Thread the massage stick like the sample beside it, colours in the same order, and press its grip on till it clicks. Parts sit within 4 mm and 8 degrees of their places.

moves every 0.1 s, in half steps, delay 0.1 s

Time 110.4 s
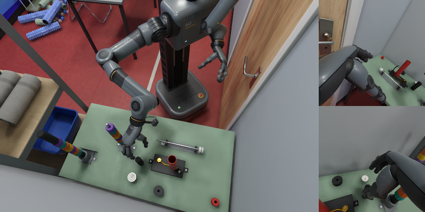C563 R460710300520591464420494440058t516510624i527584625m506584625r487541566e420681409 L547698393439550439430503572096t517513622i529394623m506393625r482393621e593601463

R490544501502532496500
R486544503502534496500
R486544503502534496500
R486540501502534496500
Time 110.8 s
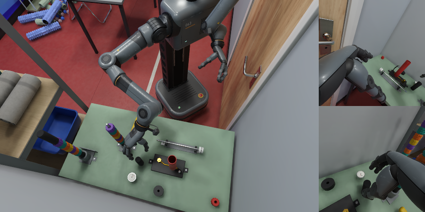C563 R457720301513591461407497462058t516510624i527584625m506584625r487541566e423684404 L547697393439550439430503572096t517513622i529394623m506393625r482393621e593601463

R490538501504534498500
R494534498504530500500
R498526496502524500500
R500520498502518498500
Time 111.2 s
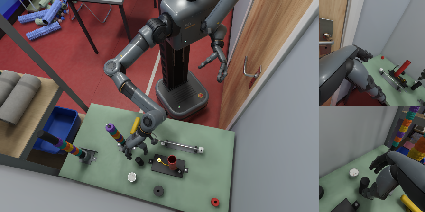C563 R454729300505592461401499486058t516510624i527584625m506584625r487541566e428691399 L547697393439550439430503572096t517513622i529394623m506393625r482393621e593601463

R500512500500512500500
hold
R500500500
hold
